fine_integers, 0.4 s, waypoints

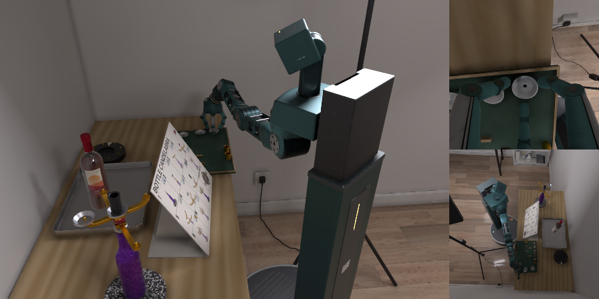R 695 -235 31, 3 -1 -100, -97 -26 -2, 55, tips 0 -36 152, 31 18 153, -31 18 152. Base. Camera -511 856 901, 61 -59 -52, -70 -71 -2
69470,-23462,3114,-24825,19070,-365,5520,0,-3593,15215,3085,1781,15255,-3130,1807,15204,0,0,0

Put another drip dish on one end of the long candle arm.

69520,-23456,2096,-24824,19066,-404,4225,0,-2928,15212,2379,1333,15255,-2609,1480,15203,3,-3,0
